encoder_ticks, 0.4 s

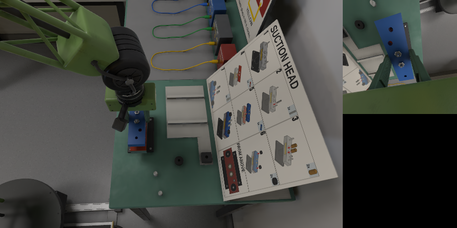R joints -3 25 114 0 41 -73, 733 31 110, 1 0 -100, -97 26 -1, 44. Torso joints 537. Base. Camera 726 -272 674, 16 45 -88, 95 -30 2
2019,2330,3339,2050,2517,1223,44,537,0,0,2048

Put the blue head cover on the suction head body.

2019,2332,3343,2050,2512,1223,34,537,0,0,2048
